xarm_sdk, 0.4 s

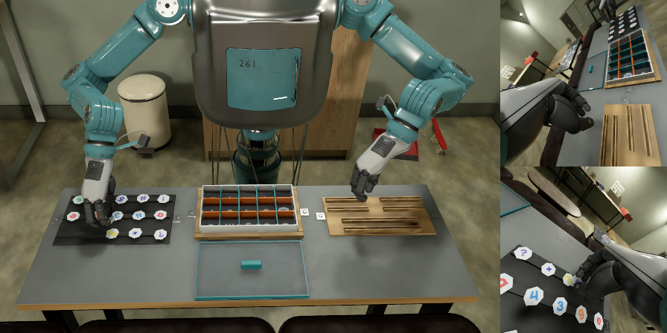R 533 -365 51, 2 -1 -100, 98 -21 3, 10, tips 15 36 123, 23 60 124, 6 61 124. L 529 202 118, 0 0 -100, -64 77 0, 12, tips 13 -33 124, 21 -61 125, 4 -61 125. Base. Camera 1209 -75 784, -75 3 -66, 3 100 1
right.set_servo_cartesian([533.0, -365.3, 50.9, 178.5, 0.2, 77.8])
right.set_gripper_position(85)
right.move_thumb(15.4, 36.0, 123.0)
right.move_index(23.4, 60.0, 124.2)
right.move_middle(6.5, 61.2, 124.4)
left.set_servo_cartesian([528.6, 202.3, 118.2, -179.8, -0.2, -140.0])
left.set_gripper_position(111)
left.move_thumb(13.0, -33.3, 124.2)
left.move_index(20.9, -61.0, 125.2)
left.move_middle(4.1, -60.7, 125.1)
base.move(0.0, 0.0, 0.0)

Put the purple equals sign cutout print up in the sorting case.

right.set_servo_cartesian([501.4, -265.8, 50.8, 178.7, -0.1, 87.3])
right.set_gripper_position(0)
right.move_thumb(16.4, 45.1, 120.1)
right.move_index(22.5, 56.0, 122.7)
right.move_middle(6.4, 56.7, 122.6)
left.set_gripper_position(113)
left.move_thumb(13.1, -33.4, 123.9)
left.move_index(21.0, -61.5, 125.2)
left.move_middle(4.3, -60.8, 125.6)
base.move(-0.1, 0.1, 0.0)
